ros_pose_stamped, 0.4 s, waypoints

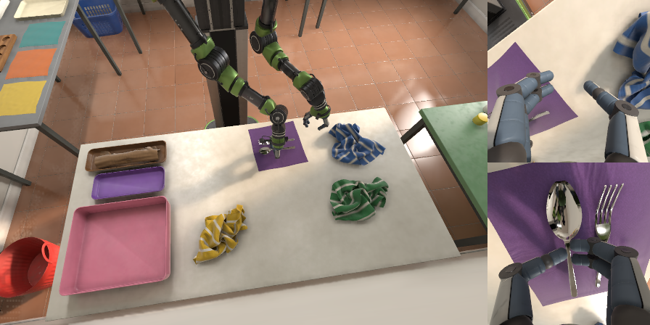R 435 194 19, -12 -2 -99, -99 1 12, 3, tips 0 -10 128, 12 10 130, -12 10 130. L 356 406 81, 0 0 -100, 55 84 0, 46, tips 0 32 146, 12 -31 147, -12 -31 147. Base. Camera 994 -20 1057, -44 4 -90, 13 99 -1
right_pose: {position: {x: 0.4352, y: 0.1937, z: 0.0193}, orientation: {x: 0.703, y: -0.709, z: -0.033, w: 0.049}}
right_gripper: {position: 0.0032}
right_thumb: {thumb_x: 0.0000, thumb_y: -0.0102, thumb_z: 0.1284}
right_index: {index_x: 0.0115, index_y: 0.0099, index_z: 0.1298}
right_middle: {middle_x: -0.0115, middle_y: 0.0103, middle_z: 0.1297}
left_pose: {position: {x: 0.3556, y: 0.4062, z: 0.0813}, orientation: {x: -0.284, y: -0.959, z: 0.001, w: 0.001}}
left_gripper: {position: 0.0456}
left_thumb: {thumb_x: 0.0000, thumb_y: 0.0319, thumb_z: 0.1457}
left_index: {index_x: 0.0115, index_y: -0.0308, index_z: 0.1465}
left_middle: {middle_x: -0.0115, middle_y: -0.0307, middle_z: 0.1470}
base: {forward: 0.0000, left: 0.0000, turn_left: 0.000}

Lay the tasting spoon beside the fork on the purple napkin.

right_pose: {position: {x: 0.3775, y: 0.2091, z: 0.0107}, orientation: {x: 0.703, y: -0.709, z: -0.026, w: 0.044}}
right_gripper: {position: 0.0002}
right_thumb: {thumb_x: 0.0000, thumb_y: -0.0086, thumb_z: 0.1276}
right_index: {index_x: 0.0115, index_y: 0.0085, index_z: 0.1293}
right_middle: {middle_x: -0.0115, middle_y: 0.0088, middle_z: 0.1290}
left_pose: {position: {x: 0.3554, y: 0.4058, z: 0.0816}, orientation: {x: -0.285, y: -0.959, z: 0.001, w: 0.001}}
left_gripper: {position: 0.0459}
left_thumb: {thumb_x: 0.0000, thumb_y: 0.0313, thumb_z: 0.1457}
left_index: {index_x: 0.0115, index_y: -0.0304, index_z: 0.1465}
left_middle: {middle_x: -0.0115, middle_y: -0.0306, middle_z: 0.1470}
base: {forward: 0.0000, left: 0.0001, turn_left: 0.000}
